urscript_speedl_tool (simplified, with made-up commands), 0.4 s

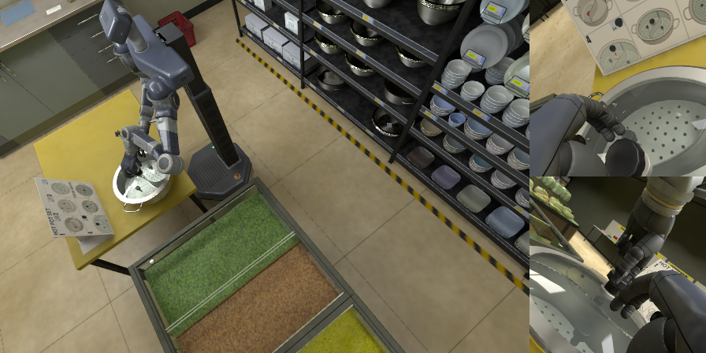R -851 1261 876, -7 81 -58, -10 -59 -80, 51, tips 16 15 121, 24 81 125, 6 81 126, -10 40 66, -21 39 59. L -869 1229 747, -1 100 1, 52 0 85, 53, tips 15 -13 124, 23 -80 125, 7 -81 126, -10 -40 66, -21 -39 59. Base. Camera 2163, -12 88 47, 99 13 0

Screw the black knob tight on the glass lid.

right: speedl(in_tool([0.000, 0.000, 0.000, 0.00, 0.00, 0.00]), a=5)
right: rq_move(91)
right: set_thumb([0.000, 0.000, 0.000])
right: set_index([0.000, 0.000, 0.000])
right: set_middle([0.000, 0.000, 0.000])
right: set_ring([0.000, 0.000, 0.000])
right: set_little([0.000, 0.000, 0.000])
left: speedl(in_tool([0.000, 0.003, -0.003, 0.00, 0.01, -0.40]), a=5)
left: rq_move(115)
left: set_thumb([0.000, 0.000, 0.000])
left: set_index([0.000, 0.000, 0.000])
left: set_middle([0.000, 0.000, 0.000])
left: set_ring([0.000, 0.000, 0.000])
left: set_little([0.000, 0.000, 0.000])
set_base([0.000, 0.000, 0.000])
